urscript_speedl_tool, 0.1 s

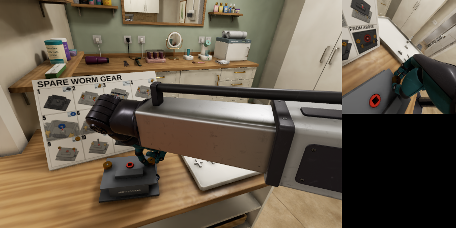R -46 388 388, -1 100 0, 86 1 51, 18, tips 15 29 122, 24 62 123, 6 61 123, -8 28 64, -17 31 57. Base. Camera 1297, 2 50 87, 100 -4 0

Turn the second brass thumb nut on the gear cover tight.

speedl(in_tool([0.003, 0.003, 0.001, -0.03, 0.01, 0.22]), a=5)
rq_move(249)
set_thumb([0.000, 0.000, 0.000])
set_index([0.000, 0.000, 0.000])
set_middle([0.000, 0.000, 0.000])
set_ring([0.000, 0.000, 0.000])
set_little([0.000, 0.000, 0.000])
set_base([0.000, 0.000, 0.00])
